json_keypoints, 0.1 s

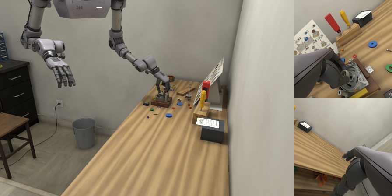R 323 -291 287, 35 -8 -93, 93 13 34, 96, tips 15 -12 123, 26 105 124, 5 106 125, -16 106 122, -40 102 103. L 342 362 87, 0 0 -100, -87 -49 0, 19, tips 15 -30 124, 22 -63 125, 5 -65 125, -12 -42 57, -28 -40 52. Base. Camera 1273 -666 658, -66 63 -41, 68 73 3
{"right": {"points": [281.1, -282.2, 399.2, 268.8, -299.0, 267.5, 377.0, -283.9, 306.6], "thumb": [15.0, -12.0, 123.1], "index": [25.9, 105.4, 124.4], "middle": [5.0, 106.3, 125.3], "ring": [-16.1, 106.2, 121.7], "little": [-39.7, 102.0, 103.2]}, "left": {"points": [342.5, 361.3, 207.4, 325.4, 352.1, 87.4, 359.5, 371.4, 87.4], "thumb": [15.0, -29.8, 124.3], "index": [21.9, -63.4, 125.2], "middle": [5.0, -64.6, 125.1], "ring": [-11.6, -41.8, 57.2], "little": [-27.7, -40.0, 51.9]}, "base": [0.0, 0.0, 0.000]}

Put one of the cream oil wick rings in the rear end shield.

{"right": {"points": [280.8, -282.1, 399.1, 268.5, -298.8, 267.4, 376.6, -283.6, 306.4]}, "left": {"points": [341.3, 361.7, 204.9, 331.0, 355.9, 84.8, 352.4, 367.9, 84.9], "thumb": [15.3, -35.5, 122.7], "index": [22.0, -59.8, 124.3], "middle": [5.0, -61.2, 124.2], "ring": [-11.5, -41.1, 58.0], "little": [-27.5, -40.1, 51.9]}}
